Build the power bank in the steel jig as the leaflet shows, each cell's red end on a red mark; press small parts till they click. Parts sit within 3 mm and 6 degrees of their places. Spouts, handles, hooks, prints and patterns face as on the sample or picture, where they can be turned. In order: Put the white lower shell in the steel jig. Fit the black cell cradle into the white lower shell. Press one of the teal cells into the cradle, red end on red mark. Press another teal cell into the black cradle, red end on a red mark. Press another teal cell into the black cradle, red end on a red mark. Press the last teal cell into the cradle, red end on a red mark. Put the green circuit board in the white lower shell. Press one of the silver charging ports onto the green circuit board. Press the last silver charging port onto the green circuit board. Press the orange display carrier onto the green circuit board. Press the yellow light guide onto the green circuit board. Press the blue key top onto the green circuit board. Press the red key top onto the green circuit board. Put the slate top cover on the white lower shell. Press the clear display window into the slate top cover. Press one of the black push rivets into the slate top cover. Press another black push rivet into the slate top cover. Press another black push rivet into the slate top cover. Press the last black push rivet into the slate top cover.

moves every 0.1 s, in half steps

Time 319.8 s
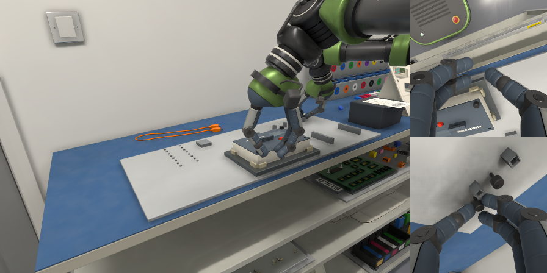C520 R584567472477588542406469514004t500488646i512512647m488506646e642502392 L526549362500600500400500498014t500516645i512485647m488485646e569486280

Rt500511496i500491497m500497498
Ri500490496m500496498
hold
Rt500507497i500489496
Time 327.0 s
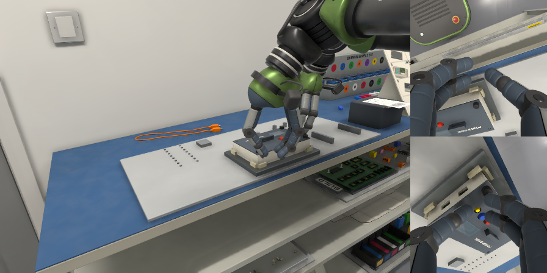C520 R556555408475594476498475403013t500484645i512515647m488514647e653503383 L526549361499600500400499498014t500516645i512485647m488485646e569486280

R517480541503510500500
R526484572504518501500i500501499
R538494602503526500500t500499500i500502498
R545500624503532500500
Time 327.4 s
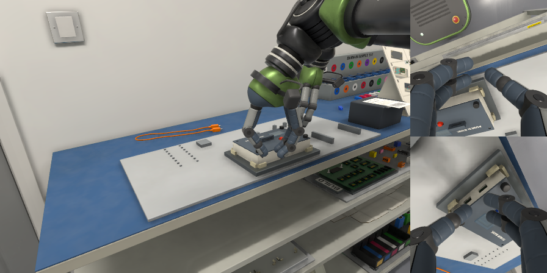C520 R560553418474594480490476403015t500483645i512515648m488516647e653503382 L526549362500600500400500498014t500516645i512485647m488485646e569486280

R548502634502536501500
R549502639502536501500
R549502639502536501500
R549506639502536501500
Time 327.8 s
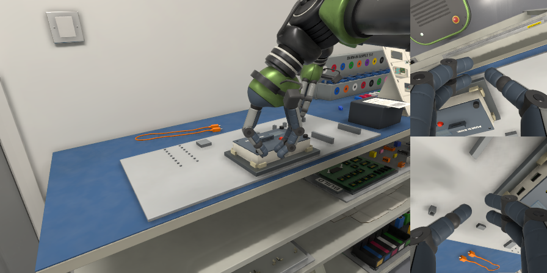C520 R567553440470594485471476407016t500483645i512516647m488516647e650503384 L526549362500600500400500498014t500516645i512485647m488485646e569486280

R549518636502536501500
R546530630502534501500
R537534604502528501500
R528532576502520501500
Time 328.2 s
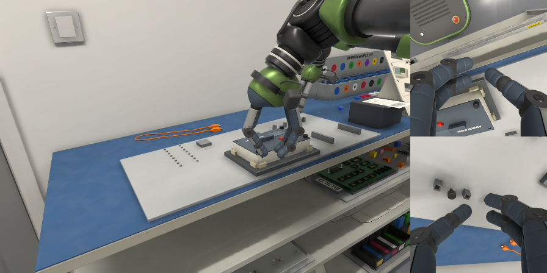C520 R574557461467594491454476415016t500483645i512516647m488516647e645503389 L526549362500600500400500498014t500516645i512485647m488485646e569486280

R515520542502512501500
R507510517
hold
hold
